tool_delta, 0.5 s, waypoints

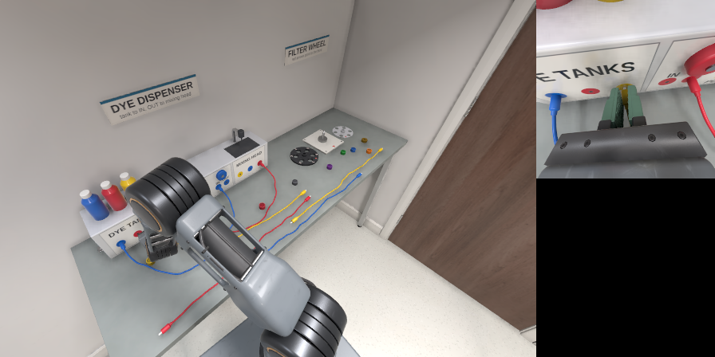R -382 687 472, -50 54 68, 75 -13 65, 11. Base. Camera 747, 0 70 72, 100 0 0

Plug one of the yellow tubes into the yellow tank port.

R516500517502505499489 B500500500
